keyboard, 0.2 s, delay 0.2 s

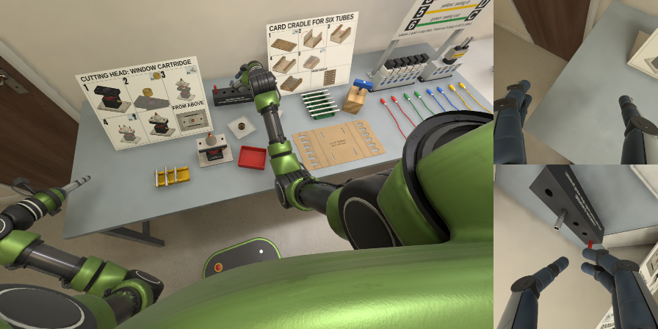R -43 600 698, -54 68 50, -37 34 -86, 18, tips 0 -19 146, 12 18 146, -12 15 145. L -594 632 219, -40 77 50, 77 -1 64, 126, tips 0 75 145, 12 -74 147, -12 -74 147. Base. Camera 755, 0 89 45, 100 0 0

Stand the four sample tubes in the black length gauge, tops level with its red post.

R> a21 r8 s22 k6 e9 j9 z2
